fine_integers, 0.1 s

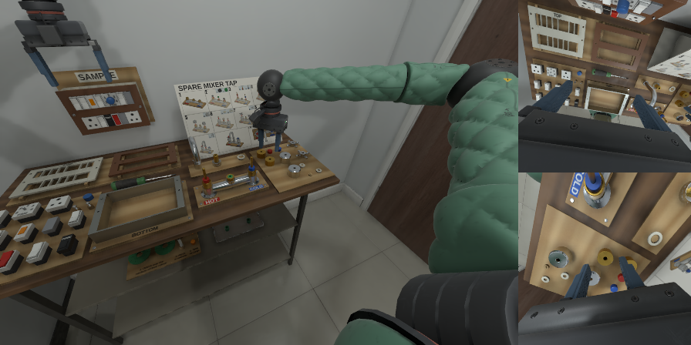R 685 -307 937, 0 0 -100, 74 67 0, 51. L 827 185 1176, 0 0 -100, 0 -100 0, 110. Base. Head -23 38. Camera 142 -35 1294, 72 -31 -62, -39 -92 0
68511,-30701,93666,-12705,-28728,-18,5128,82745,18506,117610,-31391,-2,38,11000,0,0,0,-4015,6632

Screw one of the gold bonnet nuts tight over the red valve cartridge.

69156,-31571,91790,-11853,-29073,-38,5128,82734,18503,117632,-31405,-3,30,11000,6,-12,0,-4009,6632
